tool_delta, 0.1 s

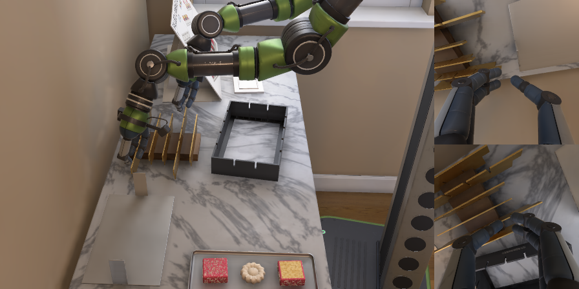R -98 770 1234, -19 98 9, 41 0 91, 14, tips 0 -15 143, 12 16 145, -12 16 145. L -210 767 990, -17 98 9, -36 2 -93, 15, tips 0 15 143, 12 -17 145, -12 -17 145. Base. Camera 1725, 0 59 80, 100 0 0

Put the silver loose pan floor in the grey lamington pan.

R500500500500500500496t500498502i500500501m500500501 L499508501499499507496t500502502i500500501m500500501 B500500500
